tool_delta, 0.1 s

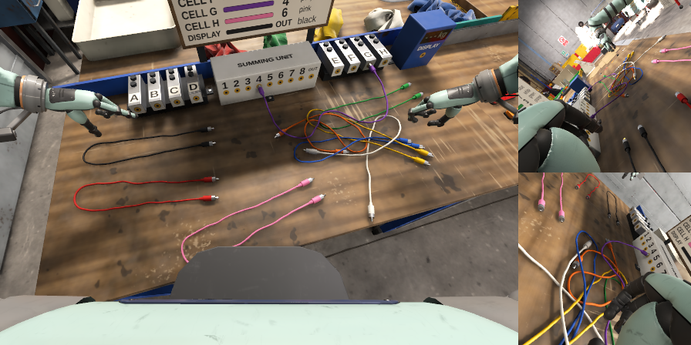R 399 430 356, -3 100 1, -97 -3 24, 13, tips 14 21 90, 14 58 92, 5 36 62. L -320 387 319, 28 96 8, -91 29 -28, 60, tips 13 11 103, 13 -87 104, 5 -37 63. Base. Head 0 57. Camera 529, 0 89 46, 100 0 0

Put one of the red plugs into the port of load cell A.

R520525485489500502501t500500500i500500500m500500500 L506493506499503510488t500490500i500510496m500500500 B500500500
